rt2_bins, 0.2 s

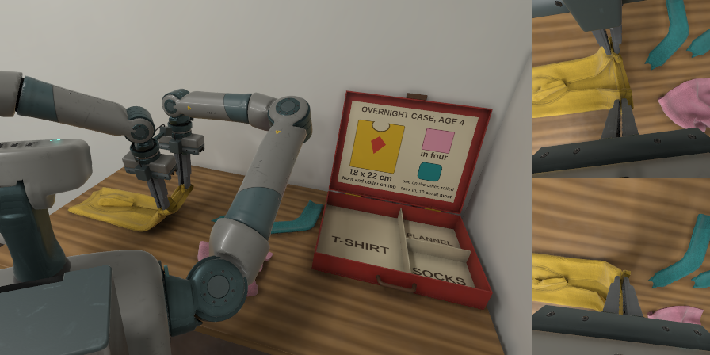R 586 -259 108, -1 -1 -100, -59 -80 2, 7. L 481 -183 109, 14 -15 -98, -60 -80 4, 5. Base. Camera -365 -150 651, 81 -33 -48, -34 -94 6

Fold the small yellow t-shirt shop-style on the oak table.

0 134 136 139 127 129 128 243 134 136 139 127 129 128 243 128 128 128
